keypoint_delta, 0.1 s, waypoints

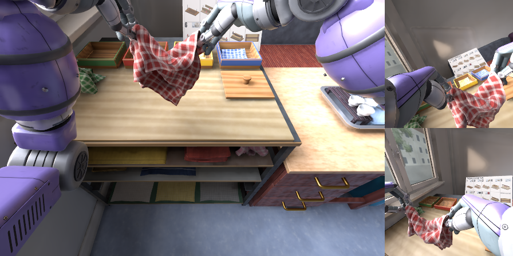R 17 164 383, -67 74 2, -11 -12 99, 0, tips 16 52 122, 23 57 127, 3 47 123, -13 47 122. L -128 142 377, 24 90 35, 1 36 -93, 0, tips 14 -48 120, 22 -58 126, 4 -55 125, -13 -50 122. Base. Head 0 50. Camera 436, 0 77 64, 100 0 0

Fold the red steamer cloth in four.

R493471503526518484520518483t505533478i496470486m502494496r500501500 L494508500511499495510500495t506471482i497526487m501511495r500499500 B500500500 E496501
